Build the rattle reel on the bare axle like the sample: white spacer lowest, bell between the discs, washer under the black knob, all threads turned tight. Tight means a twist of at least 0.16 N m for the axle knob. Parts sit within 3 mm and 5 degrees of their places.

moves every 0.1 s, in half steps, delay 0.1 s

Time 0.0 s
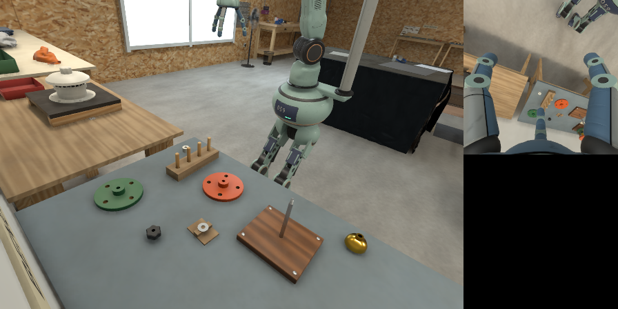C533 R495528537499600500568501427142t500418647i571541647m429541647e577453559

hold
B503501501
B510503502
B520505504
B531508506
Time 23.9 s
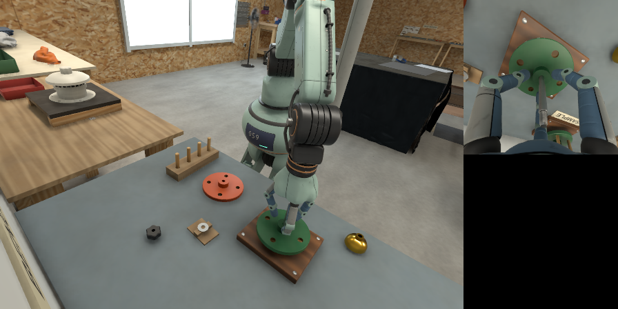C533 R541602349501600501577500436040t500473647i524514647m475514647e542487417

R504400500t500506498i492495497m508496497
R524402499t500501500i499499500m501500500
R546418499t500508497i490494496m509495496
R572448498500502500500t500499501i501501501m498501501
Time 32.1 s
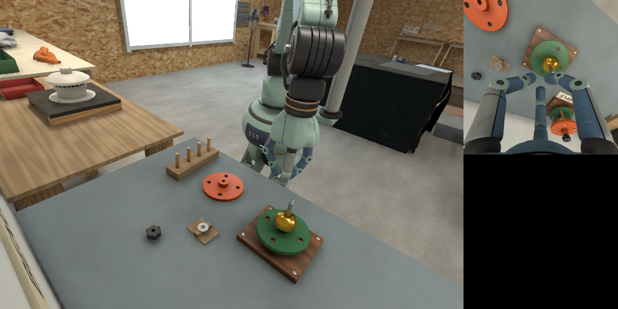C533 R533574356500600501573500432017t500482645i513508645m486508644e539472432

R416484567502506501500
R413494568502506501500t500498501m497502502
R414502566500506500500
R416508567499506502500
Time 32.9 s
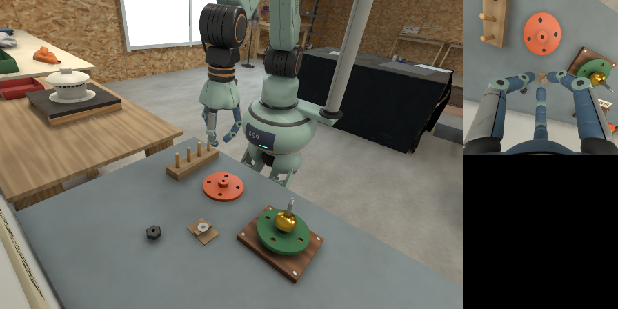C533 R493573388501600500566500425025t500480647i518510646m482511647e526463451

R419534566501506503500
R419542564502506501500
R424548559499506502500
R435556551499506502500
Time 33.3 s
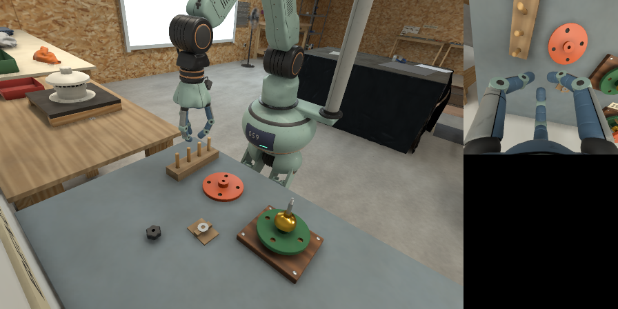C533 R477580400501600500563500422025t500480647i518510646m482511647e519465453

R447560543
R468548526501504503500
R486536512
R497518503
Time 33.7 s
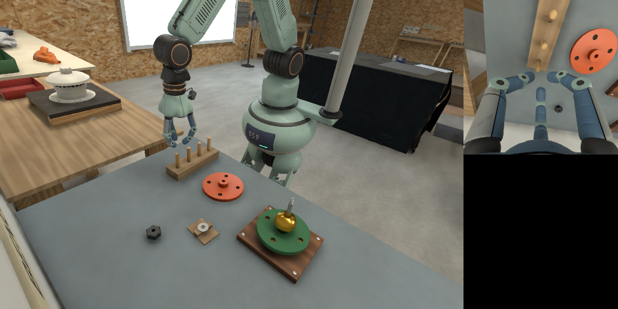C533 R465593409500600500560500420025t500480647i518510646m482511647e510470451

R500504500500502500500
R500500500
R500500500500500500500
hold
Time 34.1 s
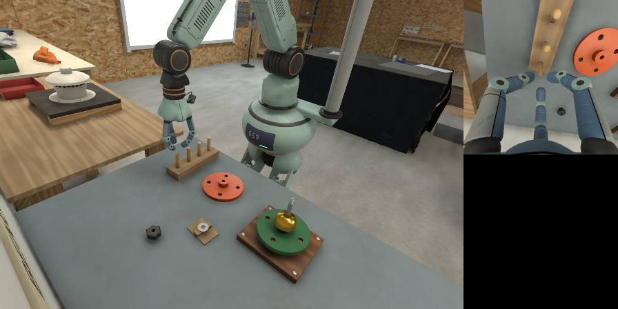C533 R465595410500600500559500419025t500480647i518510646m482511647e509471451

hold
R501510498
R501524498
R499538497
R499544497
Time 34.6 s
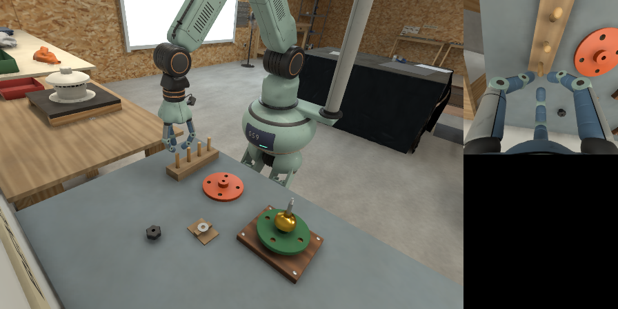C533 R465597409500600500559500419025t500480647i518510646m482511647e508472449

R501538498
R500528500t500506500i496497501m505497500
R500516500i492495501
R500508500t500506500i496497500m505497500
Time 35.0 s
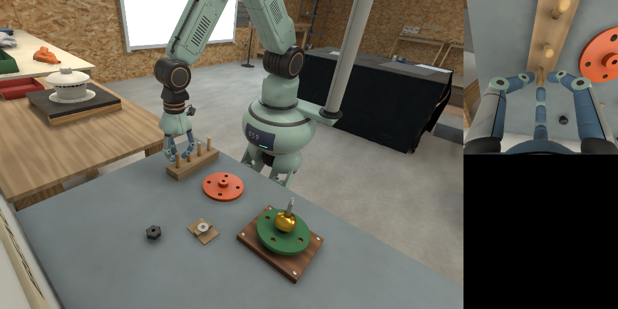C533 R465606409500600500559500419021t500483647i516510647m484510647e505477446

Rt500505499i495497499m505497499
Rt500507497i492495495m509495496
Rt500502500i498499500m503498500
Rt500509495i488494493m511493493
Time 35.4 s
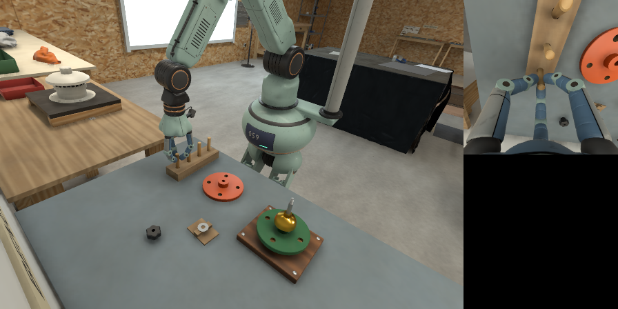C533 R465606409500600500559500419010t500488646i511506646m489507647e505477446

Rt500517490i478488485m522487485
Rt500521487i474485480m526485480
R500498500t500518489i476487482m523486482
R500488500t500518489i476487482m524486482
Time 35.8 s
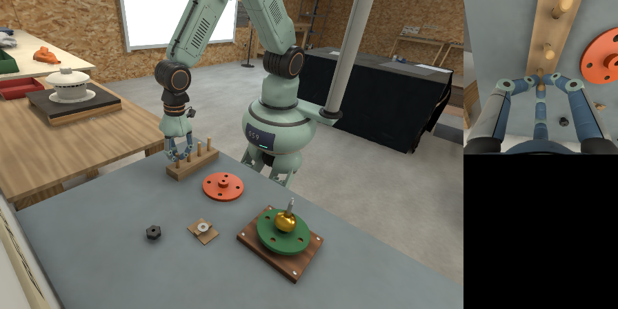C533 R465606409500600500559500419006t500490645i510505646m490506646e505477446

R500472500
R500454500500498500500t500519488i475486481m525486481
R501440498500496500500
R508420492500490500500t500520488i474486480m526485480
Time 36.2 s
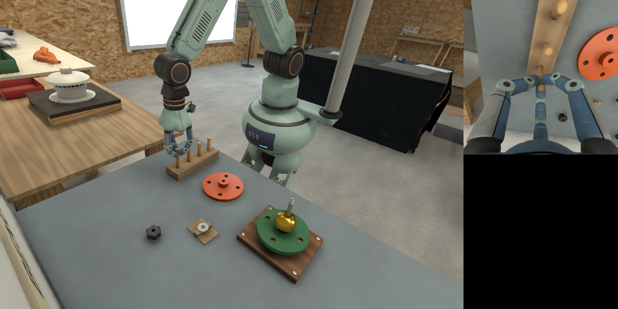C533 R465599409500600500560500420006t500490645i510505646m490506646e509472449

R514406486500486500500
R525404480500484500500m526485479
R535408473501482498500
R546412463501480498500
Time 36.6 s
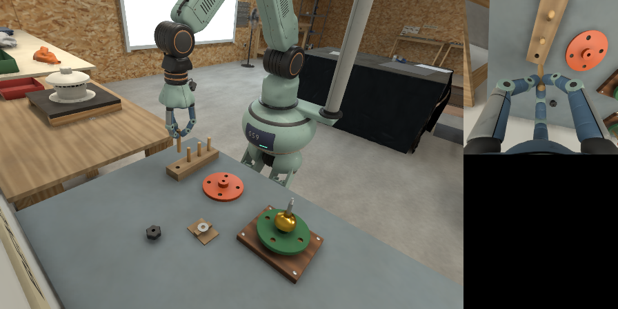C533 R468581406499600500567500425006t500490645i510505646m490506646e516465454

R553418455500480500500
R562428450500480500500
R566436445501480498500
R569448444501480498500
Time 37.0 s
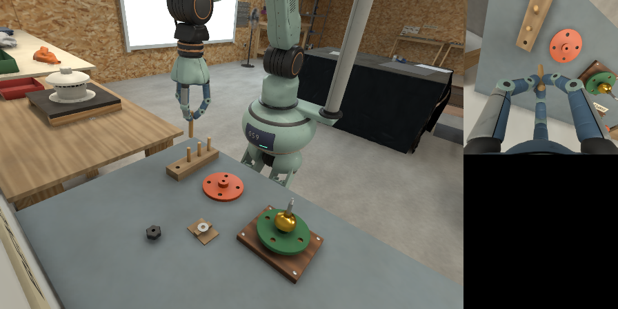C533 R480563397499600500577501436006t500490645i510505646m490506646e526460458

R574456442501480498500
R578462437499478497500
R581468436498478499500
R581478434500478500500
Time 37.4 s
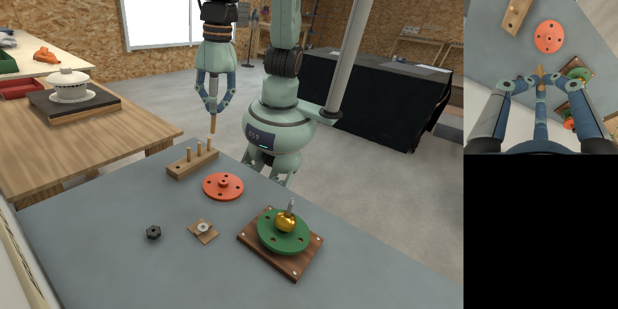C533 R496552385500600500586500449006t500490645i510505646m490506646e531459457

R583486435501478498500
R583496435499478497500
R583502435498476499500
R583510435498478499500
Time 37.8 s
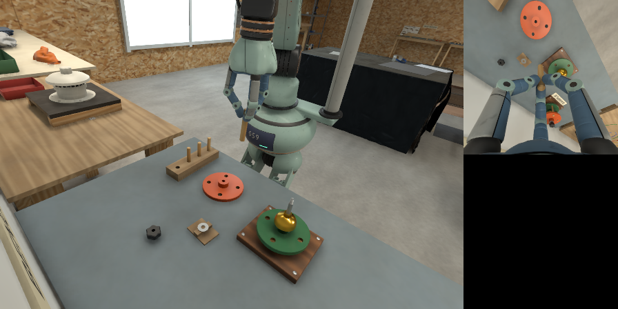C533 R517549368500600500594501467006t500490645i510505646m490506646e536462447

R581520436499478497500
R578532437501478498500
R575542440500480500500
R571556445498480499500
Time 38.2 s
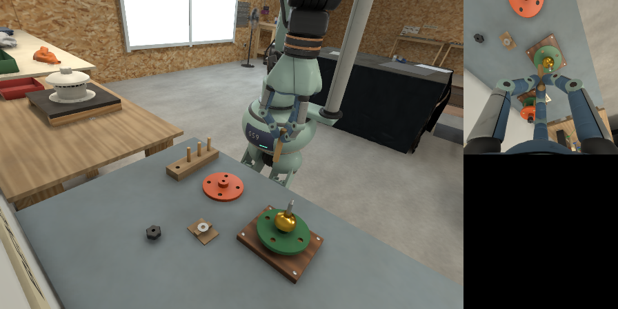C533 R534554354500600501599501483006t500490645i510505646m490506646e541470435

R564566451498480499500
R552578459498482499500
R542588467498482499500
R528588479498484499500
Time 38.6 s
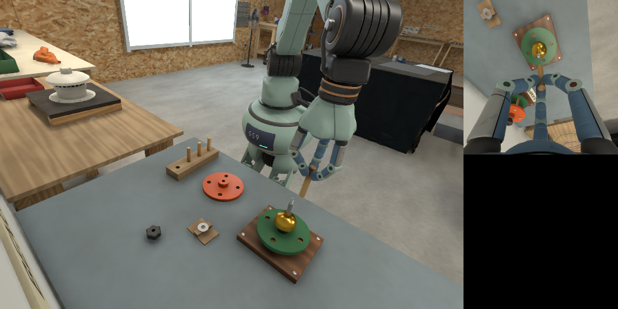C533 R547570344499600501600501498006t500490645i510505646m490506646e546479423

R518582488498484499500
R509562495498488499500
R501538498498492499500
R499518502
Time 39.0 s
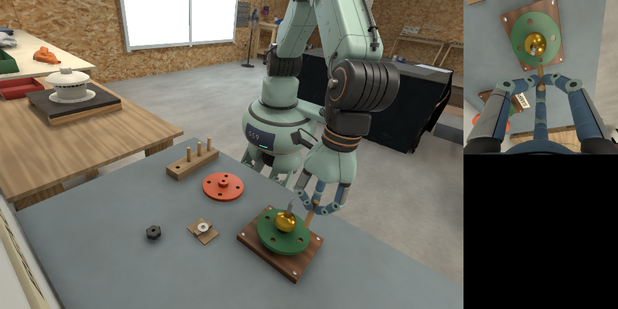C533 R551585341500600500600500508006t500490645i510505646m490506646e547485418

hold
R500500500500500500500
hold
hold
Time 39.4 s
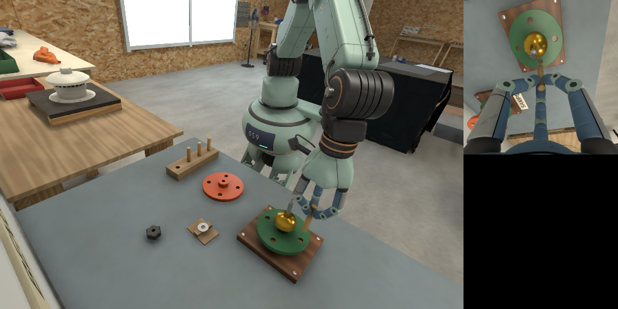C533 R551587341500600500600500510006t500490645i510505646m490506646e547485418

hold
R497512501499500497500
R497526501498500495500
R497534503
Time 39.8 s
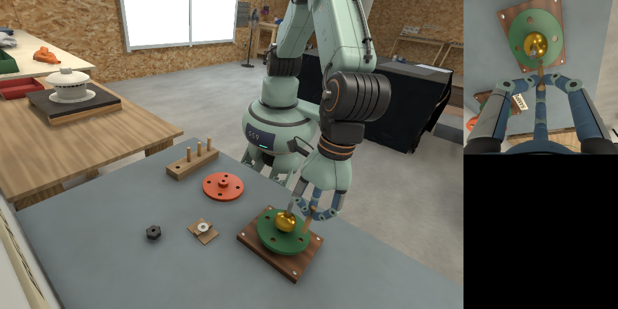C533 R551590341502600499600498510006t500490645i510505646m490506646e546486418

R497534501499500497500
R499528502
R500520500
R500516500
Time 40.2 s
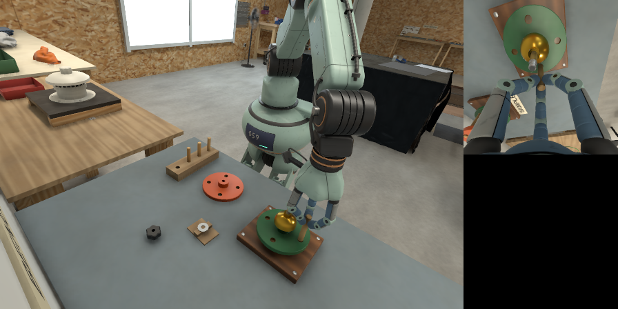C533 R550596342503600499599497510006t500490645i510505646m490506646e546488416

R500514500
R499514502
R499514502i473486479m527486479
R500514500
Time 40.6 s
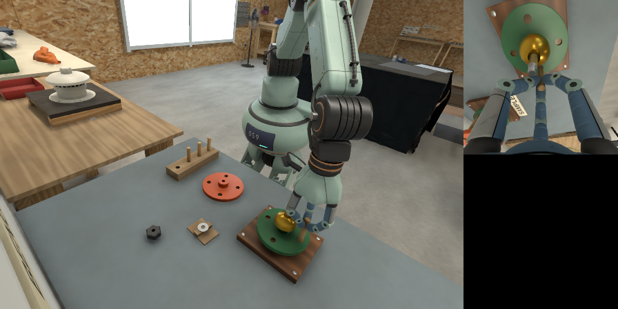C533 R550598342503600498599497510006t500490645i510505645m490506645e546489415

hold
Rt500521487i472485478m528485478
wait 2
R500510500
R500512500
Rm528485477
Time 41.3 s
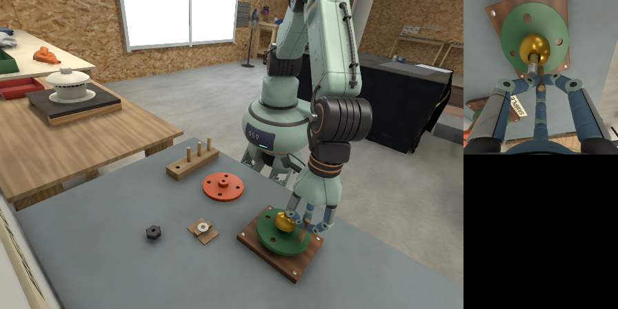C533 R550598341503600498599497510006t500490645i510505645m490506645e546490415

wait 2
R500506500
R500502500
R499496502
R499492502
hold
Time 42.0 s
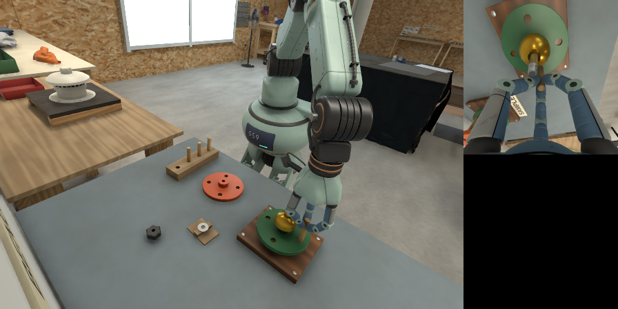C533 R550597342503600499599497510006t500490645i510505645m490506645e546489415

hold
R500498500
hold
hold
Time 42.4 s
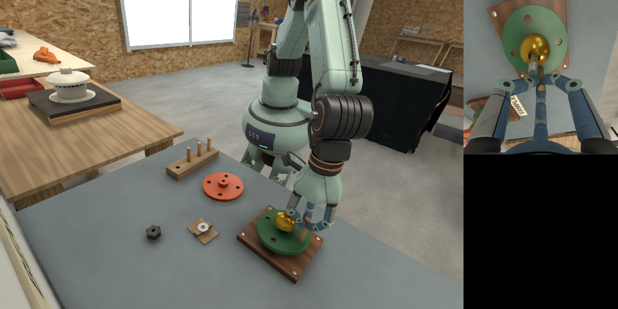C533 R550597342503600499599497510006t500490645i510505645m490506645e546489415

hold
R501502498
Rt500516490i477489484m522488484
Rt500506498i492496496m508496496
R502498501t500499500i501500500m499500500
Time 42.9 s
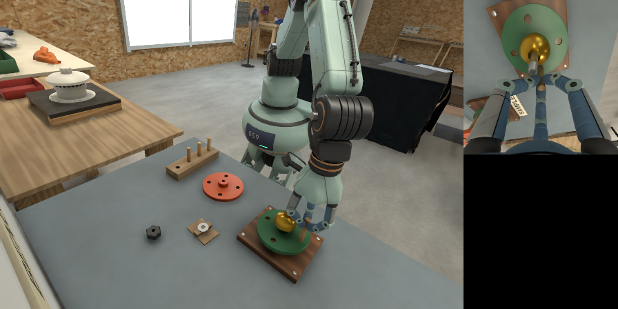C533 R550597341503600499599497510006t500490645i510505645m490506645e546489415

Rt500497500i503501500m498501500
R500498500t500496499i503502499m497502499
hold
Ri501501500
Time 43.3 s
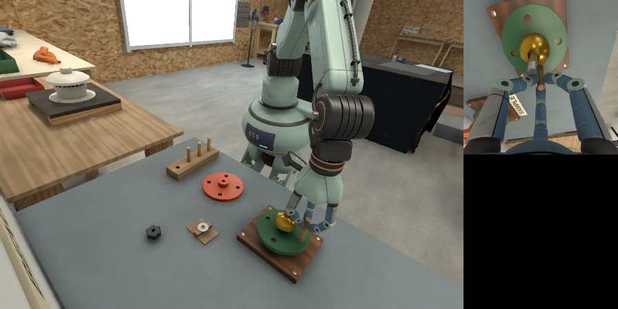C533 R550597341503600499599497510013t500486645i513507645m487508645e546489415

hold
Rt500498501i502501501m499501501
R500498500m498501501
R503486499t500497501i502501501
R503474499501500503500t500503501i497499501m502498501
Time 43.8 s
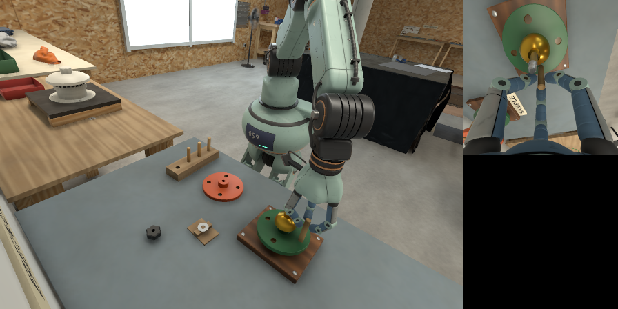C533 R551595341503600499599497510018t500483646i515508646m485509646e546488416

R504470500502500505500
R505470498502500505500i496498500m503498500
R503480499t500505500i495497500m504497500
Rt500505500i495497500m504497500
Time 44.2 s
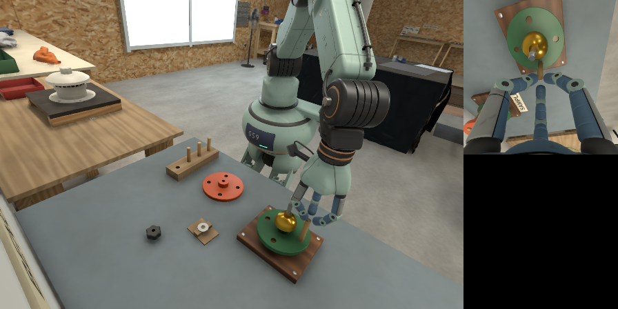C533 R551590341500600500600500510011t500487647i511507647m488507647e547486417

Rt500505500i495497500m504498500
R500502500t500505500i495497500m505498500
R500504500t500505500i495497500m505498500
R500506500m505497500
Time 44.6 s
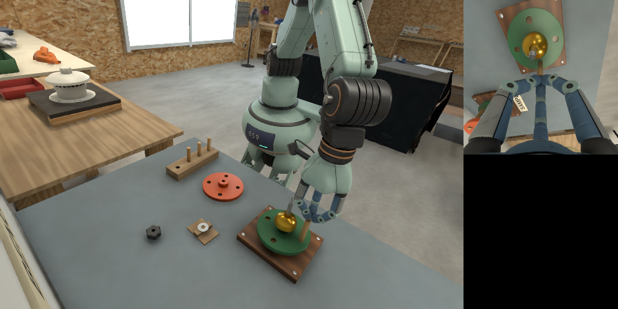C533 R551590341500600500600500510001t500492647i507504648m492505647e547486417

R500508500t500504498i495497497m504497498
R501510498t500506497i492495495m506496496
R501510498i493496496
R502512501i493496496m506496496
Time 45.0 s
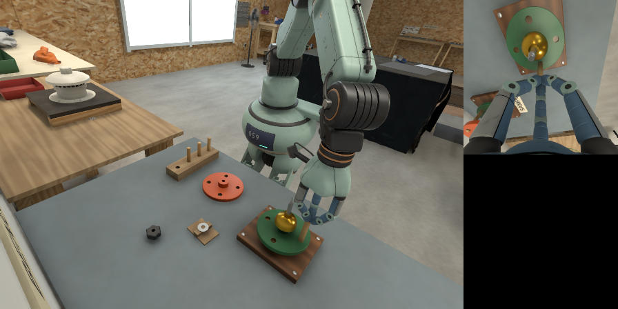C533 R551592341500600500600500510000t500493647i506504648m493504647e547488416

R502514501t500514492i482489488m517490489
R500516500
R500522500t500509496i488492493m511493494
R499526502t500507497i490493494m508495495
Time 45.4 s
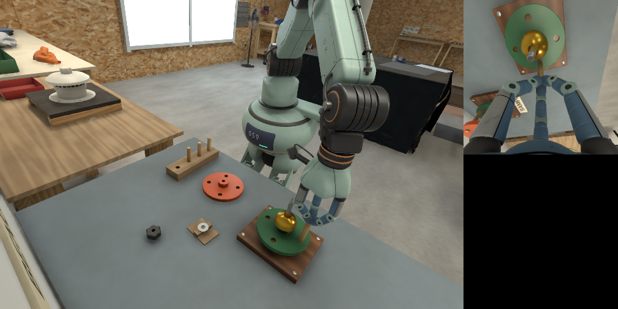C533 R552592341500600499600500510000t500495646i506505648m494504647e547488416

hold
Ri489492494m509494495
Rt500508497i488491493m511493494
Rt500509496i487490492m512492493
hold
R499518502t500510495i485489490m514490491
R499510502t500511494i484488489m515490490
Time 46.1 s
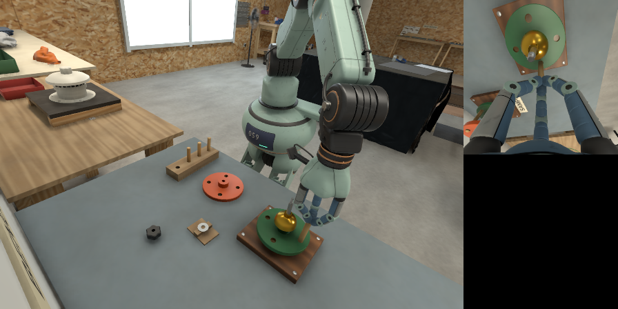C533 R551592341500600499600500510000t500495646i506506648m494505647e547488416

R499500502i483488488m516489489
R499490502t500512493i483488488
R499484502t500506496i489492492m510493493
R500482500t500494499i502500497m498500498
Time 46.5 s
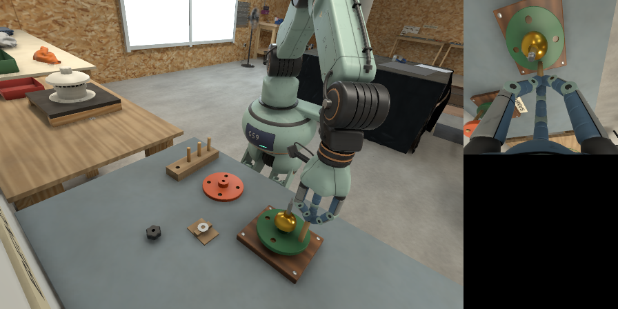C533 R551590341500600500600500510000t500495647i505504647m494504647e547487417

Rt500486500i511505499m489505499
Rt500487500i512506500m489506500
R500500500
Rt500496500
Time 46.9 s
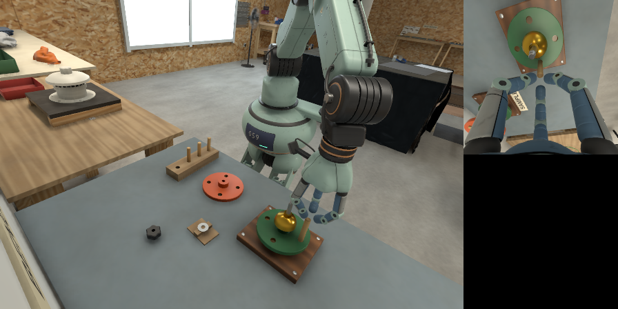C533 R551589341500600500600500510019t500482646i515508646m485508646e547486417

hold
hold
R500488500500504500500
R497470501500508500500
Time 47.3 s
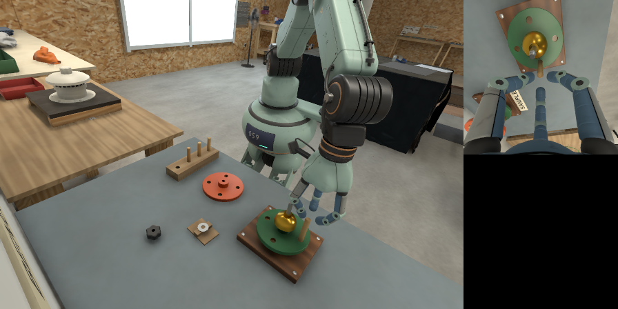C533 R551588341500600500600500509025t500480646i518510647m482510647e547486418

R493446506500516500500
R483430515500522500500
R463434537500524500500
R443448559500526500500
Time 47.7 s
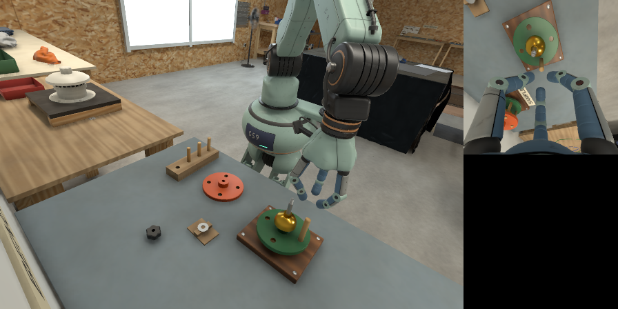C533 R548576344500600500600500496025t500480646i518510647m482510647e546481422

R430462569502530501500
R427476572502530501500
R424486573502530501500
R424492574502530501500
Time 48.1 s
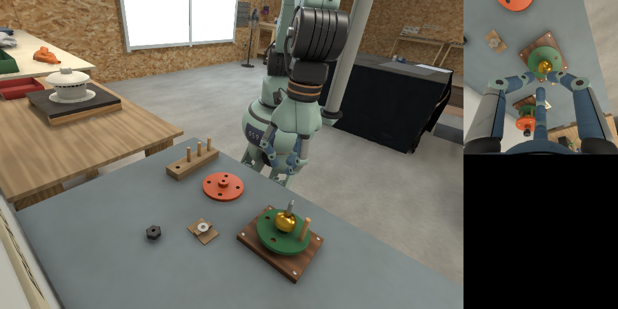C533 R533569359500600499597500474025t500480646i518510647m482510647e540470435

R424498574502532501500
R426502573500532500500
R426506573500534500500
R426510573502534501500
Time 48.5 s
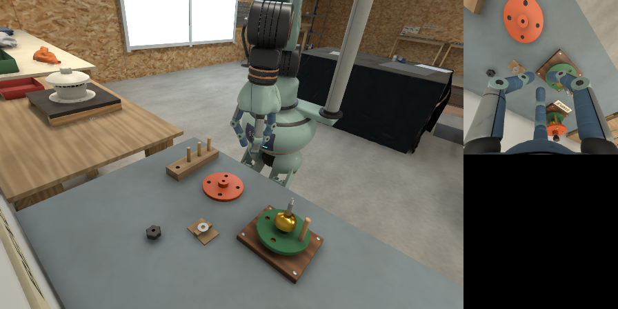C533 R516569376500600499587499451025t500480646i518510647m482510647e535463447

R426514575502534501500
R426516575502532501500
R426520573502532501500
R427524572502532501500
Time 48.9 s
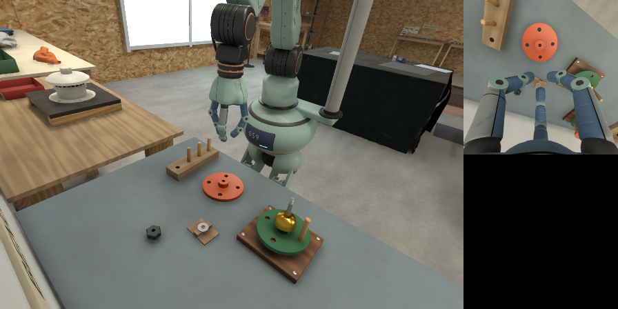C533 R500572392501600500572499431025t500480646i518510647m482510647e531460455

R427528572502532501500
R428532570501530503500
R430540569501530503500
R436548566502528501500
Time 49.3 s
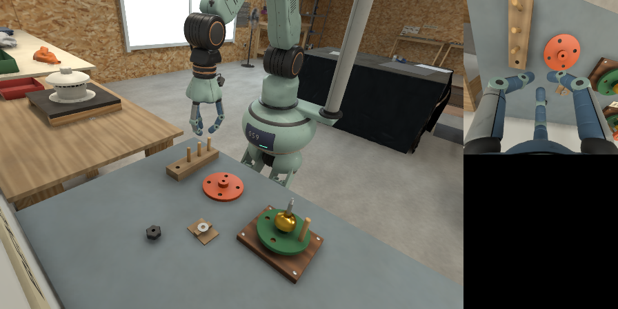C533 R482580410500600500551500414025t500480646i518510647m482510647e524460459

R445556555502526501500
R457558541501524503500
R475548524499520502500
R491534511499514502500
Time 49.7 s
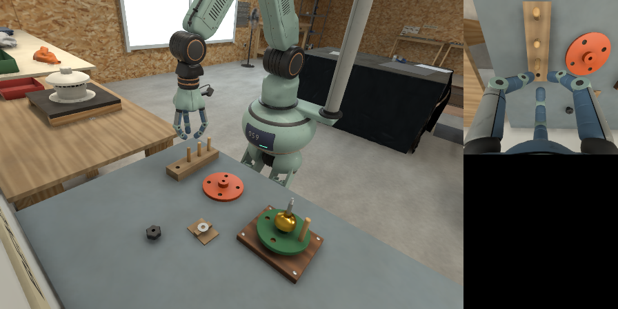C533 R473591419500600500536500407025t500480646i518510647m482510647e517464457

R498518504502508501500
hold
R500500500500500500500
hold
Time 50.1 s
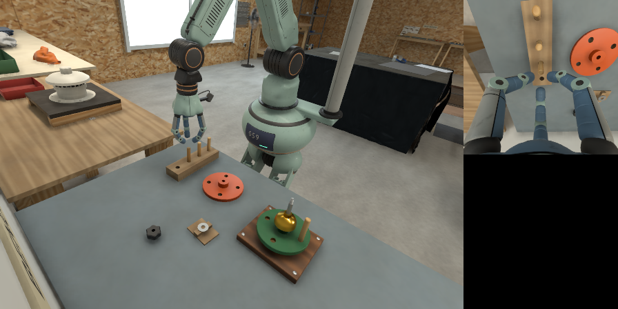C533 R472594419500600500531500405025t500480646i518510647m482510647e514466456

hold
R501510498
R501524498
R501538498
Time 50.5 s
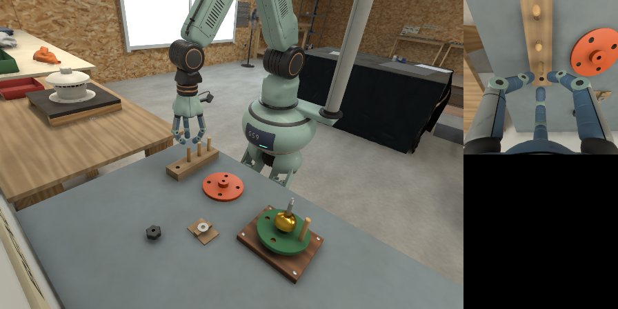C533 R472596419500600500532500405025t500480646i518510647m482510647e513466455

R501544498
R500538500
R500530500t500505500i495497500m504498500
R500516500
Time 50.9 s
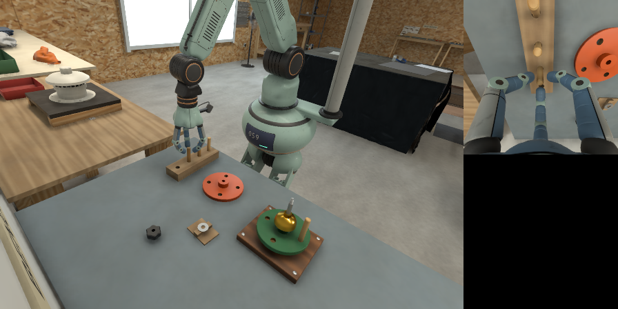C533 R472605419500600500532500405025t500480646i518510647m482510647e509470451

R500508500t500505500i495497500m505498500
Rt500505500i495497500m505498500
Rt500503500i498499499m503499500
Rt500506497i491495495m508495495
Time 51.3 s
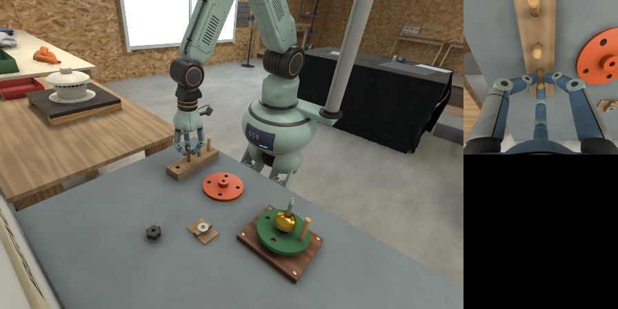C533 R472606419500600500532500405012t500486647i512507647m488507647e508472450

Rt500515492i480489487m519488487
Rt500522486i471484478m528483478
Rt500523486i472484478m528484478
R500498500
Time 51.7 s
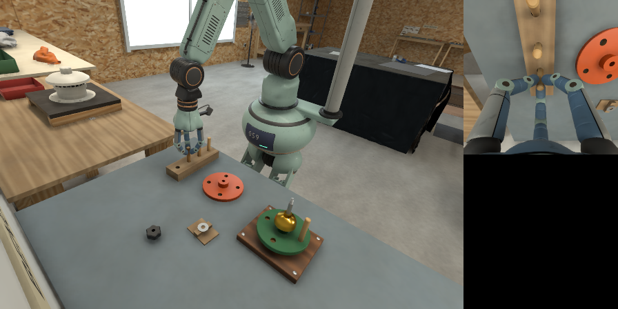C533 R472606419500600500532500405006t500489645i509505645m490506645e508472450

R500486500
R500472500
R503454499
R505438493500498500500
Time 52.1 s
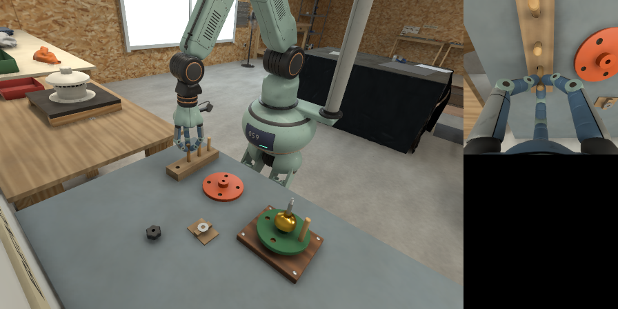C533 R472600419500600500532500405006t500489645i509505645m490506645e511468453

R519428475500496500500
R534426455500494500500
R548434436500494500500
R557450424501494498500
